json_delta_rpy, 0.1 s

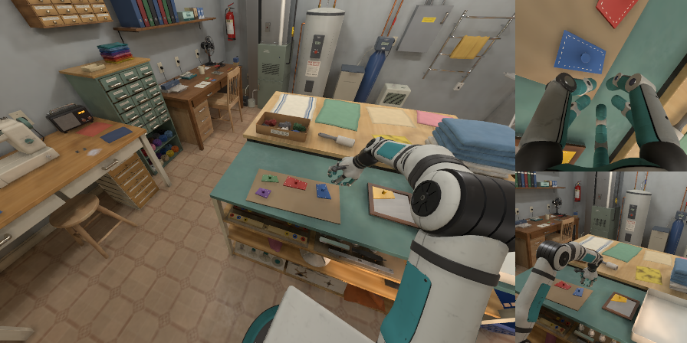R 692 216 90, 14 35 -93, 99 -11 11, 34, tips 0 -25 147, 24 -8 146, 15 20 146, -15 21 147, -24 -8 147. Base. Camera 11 231 702, 59 38 -71, 54 -84 0

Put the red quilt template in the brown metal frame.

{"arm": {"position": {"x": -6.8, "y": 15.7, "z": 0.1}, "rotation": {"roll": -0.2, "pitch": -0.8, "yaw": 3.9}}}
